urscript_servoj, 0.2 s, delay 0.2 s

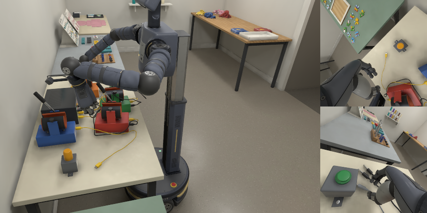R joints 61 63 -96 72 -130 75 -36, 471 -600 851, 16 -7 -99, -41 -91 0, 24, tips 15 28 125, 23 66 125, 6 66 125, -10 40 66, -21 39 60. L joints 89 70 -80 96 -81 112 -64, 441 372 1132, -24 -63 -74, 14 -78 61, 29, tips 15 -25 124, 23 -68 126, 6 -69 125, -10 -40 66, -22 -39 59. Torso joints 799. Base. Camera 395 1354 1711, -24 -82 -52, -96 26 4
servoj([1.0625, 1.1013, -1.6738, 1.2507, -2.2615, 1.3130, -0.6340]) # right
rq_move(192) # right
set_thumb([0.015, 0.028, 0.125]) # right
set_index([0.023, 0.066, 0.125]) # right
set_middle([0.006, 0.066, 0.125]) # right
set_ring([-0.010, 0.040, 0.066]) # right
set_little([-0.021, 0.039, 0.060]) # right
servoj([1.5495, 1.2214, -1.4033, 1.6700, -1.4053, 1.9479, -1.1207]) # left
rq_move(179) # left
set_thumb([0.015, -0.025, 0.124]) # left
set_index([0.023, -0.068, 0.126]) # left
set_middle([0.006, -0.069, 0.125]) # left
set_ring([-0.010, -0.040, 0.066]) # left
set_little([-0.022, -0.039, 0.059]) # left
set_torso([0.799])
set_base([0.000, 0.000, 0.0000])

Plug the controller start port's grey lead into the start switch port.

servoj([1.0636, 0.9657, -1.6862, 1.0098, -2.2141, 1.2996, -0.8495]) # right
set_thumb([0.015, 0.027, 0.124]) # right
set_index([0.024, 0.066, 0.125]) # right
set_little([-0.021, 0.040, 0.060]) # right
servoj([1.5499, 1.2232, -1.4028, 1.6729, -1.4046, 1.9480, -1.1197]) # left
rq_move(178) # left
set_thumb([0.014, -0.024, 0.124]) # left
set_index([0.023, -0.069, 0.126]) # left
set_little([-0.021, -0.039, 0.058]) # left
set_base([0.000, 0.000, -0.0001])
